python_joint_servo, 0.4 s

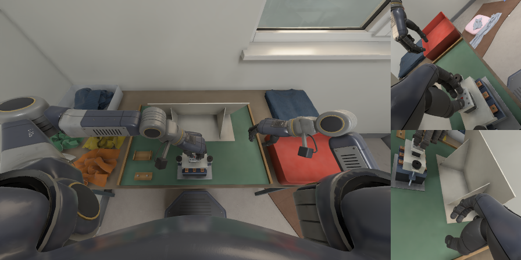R joints 97 58 -84 119 87 -80 -38, 348 -264 986, 0 0 -100, 57 82 0, 33, tips 15 23 124, 24 71 125, 7 71 125, -10 40 66, -21 39 60. L joints 39 82 -103 123 80 -47 -8, 291 2 969, 1 1 -100, 2 100 1, 7, tips 16 -36 125, 24 -58 125, 6 -58 125, -10 -40 66, -22 -39 59. Torso joints 625. Base. Head 0 58. Camera 101 -1 1471, 53 0 -85, 0 -100 0
right.servo_j([1.692, 1.020, -1.471, 2.079, 1.514, -1.391, -0.655])
right.gripper.move(0.033)
right.move_thumb(0.015, 0.023, 0.124)
right.move_index(0.024, 0.071, 0.125)
right.move_middle(0.007, 0.071, 0.125)
right.move_ring(-0.010, 0.040, 0.066)
right.move_little(-0.021, 0.039, 0.060)
left.servo_j([0.687, 1.429, -1.803, 2.140, 1.399, -0.818, -0.143])
left.gripper.move(0.007)
left.move_thumb(0.016, -0.036, 0.125)
left.move_index(0.024, -0.058, 0.125)
left.move_middle(0.006, -0.058, 0.125)
left.move_ring(-0.010, -0.040, 0.066)
left.move_little(-0.022, -0.039, 0.059)
torso.move(0.625)
base.move(0.000, 0.000, 0.000)
head.move(-0.002, 1.014)

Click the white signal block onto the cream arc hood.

right.servo_j([1.695, 1.019, -1.471, 2.081, 1.514, -1.391, -0.657])
right.move_ring(-0.010, 0.040, 0.065)
left.servo_j([0.697, 1.424, -1.800, 2.145, 1.400, -0.812, -0.150])
left.gripper.move(0.008)
left.move_thumb(0.016, -0.035, 0.125)
left.move_little(-0.021, -0.039, 0.059)
